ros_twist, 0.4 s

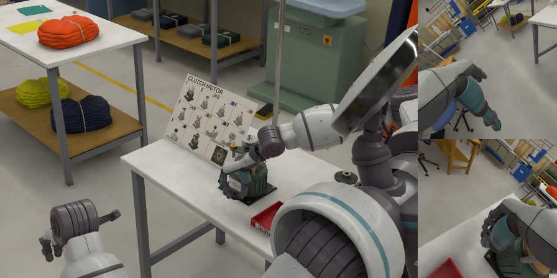R 730 -255 837, -1 -1 -100, 91 41 -1, 21, tips 22 36 153, 34 76 155, 9 79 154. L 635 436 1001, 0 0 -100, -100 0 0, 119, tips 21 14 152, 30 -130 154, 6 -130 154. Base. Camera -319 856 1924, 63 -60 -49, -69 -73 0

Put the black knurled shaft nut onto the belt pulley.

right_twist: {linear: {x: 0.004, y: -0.005, z: 0.244}, angular: {x: 0.00, y: -0.01, z: -0.02}}
right_gripper: {position: 0.006}
right_thumb: {thumb_x: -0.002, thumb_y: 0.009, thumb_z: -0.002}
right_index: {index_x: -0.001, index_y: -0.005, index_z: -0.002}
right_middle: {middle_x: -0.002, middle_y: -0.005, middle_z: -0.004}
left_twist: {linear: {x: 0.000, y: 0.000, z: 0.000}, angular: {x: 0.00, y: 0.00, z: 0.00}}
left_gripper: {position: 0.119}
left_thumb: {thumb_x: 0.000, thumb_y: 0.000, thumb_z: 0.000}
left_index: {index_x: 0.000, index_y: 0.000, index_z: 0.000}
left_middle: {middle_x: 0.000, middle_y: 0.000, middle_z: 0.000}
cmd_vel: {linear: {x: 0.000, y: 0.000}, angular: {z: 0.000}}
